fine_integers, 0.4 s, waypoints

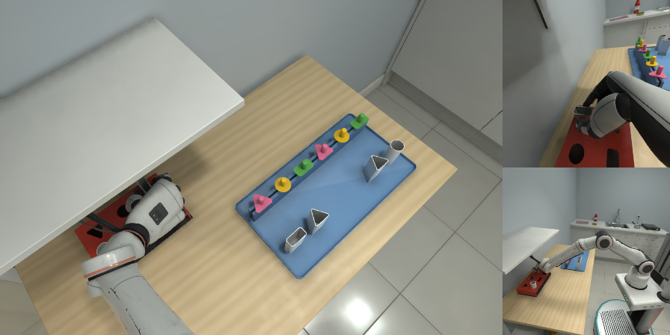R 880 -242 87, 67 -20 -71, -30 -95 -1, 20, tips 21 36 177, 21 92 178, 10 62 99, -14 58 88, -31 57 79. Base. Camera 464 -120 839, 26 -37 -89, -84 -55 -2
88046,-24192,8714,27811,-4326,11467,2042,2107,3557,17684,2149,9246,17847,957,6214,9923,-1432,5784,8797,-3083,5653,7941,0,0,0

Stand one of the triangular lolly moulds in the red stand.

88109,-24223,8811,27808,-4325,11473,3608,2102,2593,17686,2098,10596,17849,845,6210,10422,-1426,5689,9251,-3030,5533,8435,-6,-3,0
